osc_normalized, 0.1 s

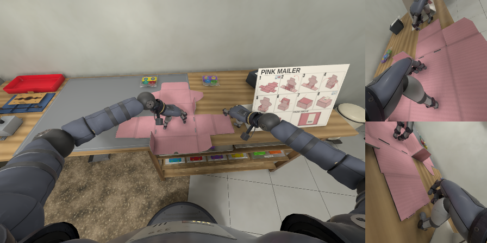R 573 -272 10, 37 -2 -93, 72 64 28, 34, tips 15 13 110, 15 80 111, 6 44 74, -10 40 66, -21 39 59. L 549 25 15, 2 -1 -100, -37 93 -2, 95, tips 13 9 124, 21 -98 126, 3 -103 124, -12 -101 121, -28 -99 105. Base. Head -2 52. Camera 122 -2 580, 62 -2 -79, -3 -100 0

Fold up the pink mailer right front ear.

[0.000, 0.000, 0.000, 0.000, 0.000, 0.000, 0.28, 0.000, 0.000, 0.000, 0.000, 0.000, 0.000, 0.000, 0.000, 0.000, 0.000, 0.000, 0.000, 0.000, 0.000, 0.000, 0.000, 0.000, 0.000, 0.000, 0.000, 0.000, -0.90, 0.000, 0.000, 0.000, 0.000, 0.000, 0.000, 0.000, 0.000, 0.000, 0.000, 0.000, 0.000, 0.000, 0.000, 0.000, 0.000, 0.000, 0.000, 0.000, 0.000]
